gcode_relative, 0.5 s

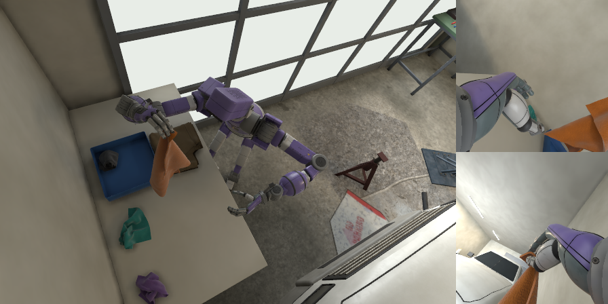R 535 -98 662, 17 94 -30, 5 30 95, 0, tips 17 45 122, 22 61 126, 4 56 125, -13 53 122. L 498 218 290, 25 -96 -8, -97 -25 0, 67, tips 15 -6 124, 21 -88 126, 4 -88 125, -13 -88 122. Base. Camera 915 230 1469, -47 -12 -87, -49 86 15

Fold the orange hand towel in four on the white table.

T2 G91 G1 X0.0 Y0.0 Z0.0 A0.0 B0.0 C0.0 S66.9
M100 (base) -12.6 5.5 10.7
